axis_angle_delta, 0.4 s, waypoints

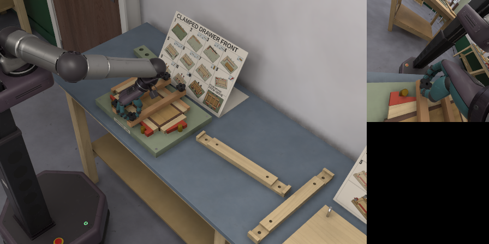R 309 -332 98, -1 0 -100, -87 50 1, 26, tips 15 22 124, 24 59 124, 6 65 126, -10 43 56, -22 42 51. Base. Camera -449 -1492 1440, 47 52 -71, 74 -67 0

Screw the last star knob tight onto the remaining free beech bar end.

position: 0.0 0.0 0.0; rotation: 0.11 0.11 -0.99 1.0; gripper: 1.1; thumb: 0.7 2.8 -0.8; index: -0.3 -1.1 -0.4; middle: -0.1 -2.1 -1.0; ring: 0.0 0.0 0.0; little: 0.0 0.0 0.0
base: 0.0 0.0 0.0
